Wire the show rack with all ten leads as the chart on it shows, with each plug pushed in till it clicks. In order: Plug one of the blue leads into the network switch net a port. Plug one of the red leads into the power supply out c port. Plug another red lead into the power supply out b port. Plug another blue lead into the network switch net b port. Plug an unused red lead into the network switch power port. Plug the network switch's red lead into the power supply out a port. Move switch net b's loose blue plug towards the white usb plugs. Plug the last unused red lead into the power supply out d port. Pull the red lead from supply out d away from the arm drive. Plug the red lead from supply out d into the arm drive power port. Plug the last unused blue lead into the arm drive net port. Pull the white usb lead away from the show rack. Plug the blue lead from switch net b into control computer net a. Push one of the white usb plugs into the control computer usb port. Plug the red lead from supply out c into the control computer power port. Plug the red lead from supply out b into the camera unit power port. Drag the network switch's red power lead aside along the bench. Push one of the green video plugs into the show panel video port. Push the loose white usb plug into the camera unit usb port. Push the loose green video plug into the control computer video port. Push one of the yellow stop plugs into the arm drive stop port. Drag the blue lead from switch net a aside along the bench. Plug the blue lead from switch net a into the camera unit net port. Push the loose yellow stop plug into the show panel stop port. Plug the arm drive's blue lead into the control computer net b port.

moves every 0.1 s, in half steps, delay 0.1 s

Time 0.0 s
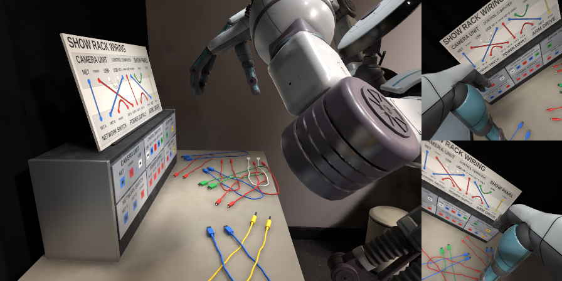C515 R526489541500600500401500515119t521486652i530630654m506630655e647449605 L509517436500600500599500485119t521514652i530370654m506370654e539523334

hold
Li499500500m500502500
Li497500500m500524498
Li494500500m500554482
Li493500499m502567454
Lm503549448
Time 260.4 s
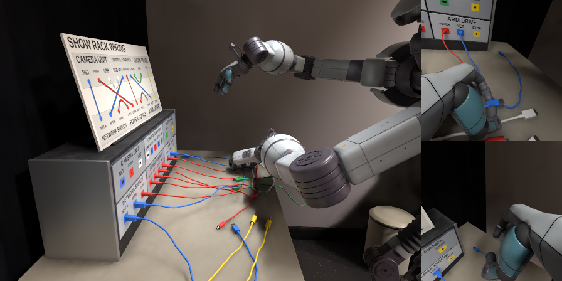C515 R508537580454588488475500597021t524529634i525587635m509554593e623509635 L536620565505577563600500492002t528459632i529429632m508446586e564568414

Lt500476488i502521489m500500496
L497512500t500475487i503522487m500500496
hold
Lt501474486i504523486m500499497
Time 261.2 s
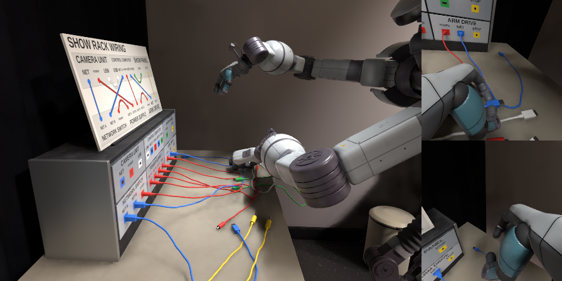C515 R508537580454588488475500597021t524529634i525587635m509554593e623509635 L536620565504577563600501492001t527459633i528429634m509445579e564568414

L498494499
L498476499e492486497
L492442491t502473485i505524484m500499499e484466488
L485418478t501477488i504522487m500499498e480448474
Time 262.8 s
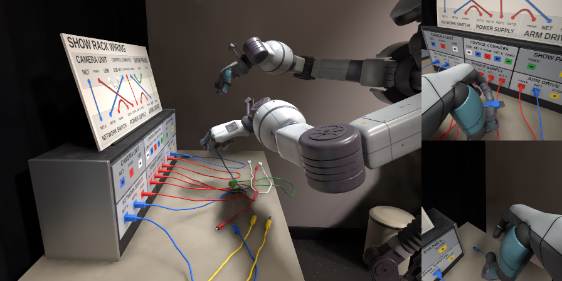C515 R507537580454588488475500597021t524529634i525587635m509554593e623509635 L499582514461580546582508556001t524458633i529429636m509444578e560547390

L439460416489434501500e482480545
L437462419487436500500i505525482e481478549
L435474431488440498500e482480555
L433482447490446500500e483476560
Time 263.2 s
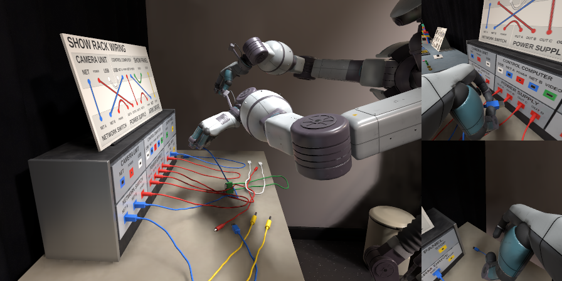C515 R508537580454588488475500597021t524529634i525587635m509554593e623509635 L485573494445582518548513586001t524458634i528429636m509444578e557543397

L430496460490450500500e478450567
L423508475491456498500e476438578
L427514488493464499500e483448579
L444518499496478499500e491472567
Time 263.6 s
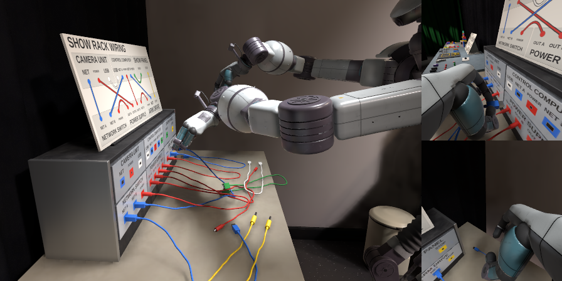C515 R508537580454588488475500597021t524529634i525587635m509554593e623509635 L469574485444583495517518597001t524458634i528429636m509444578e553534411

L462516503497490500500e496490543
L475512503499496502500
L486508502
L492506501t506474485i505524483
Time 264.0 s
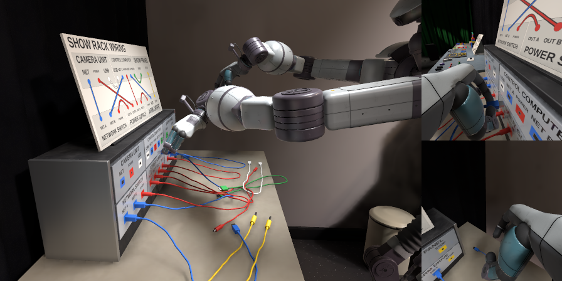C515 R508537580454588488475500597021t524529634i525587635m509554593e623509635 L461577485444582489509519598001t524458634i528429636m509444578e551531422

Lt505478487i504521486m500499499
Lt505481490i503517489m500499497
Lt504485493i502514492
L500500500t504487494i502512493m500500499
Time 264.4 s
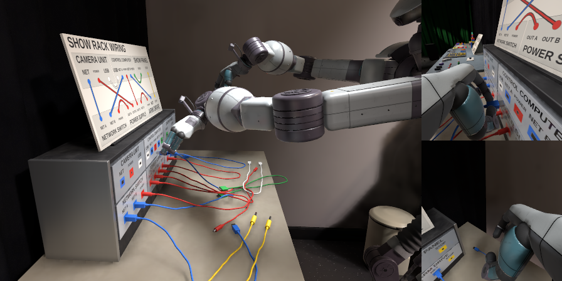C515 R507537580454588488475500597021t524529634i525587635m509554593e623509635 L460577486444582489509519598002t525458634i528429636m509443577e552531422

Lm500500501
hold
hold
L500498500501500498500t502486493m500501501
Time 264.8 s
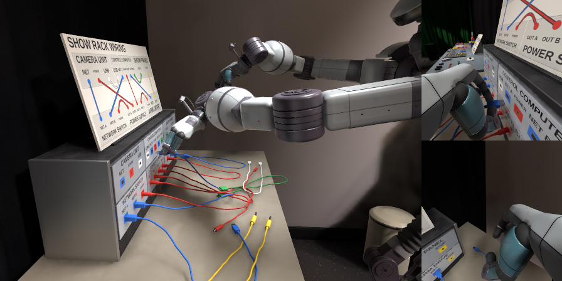C515 R508537580454588488475500597021t524529634i525587635m509554593e623509635 L460577486444582489509519598002t526459634i528429636m509443577e552531422

L498498499504500498500
L495494496507500498500
L493494492509500495500
L492490491511500493500
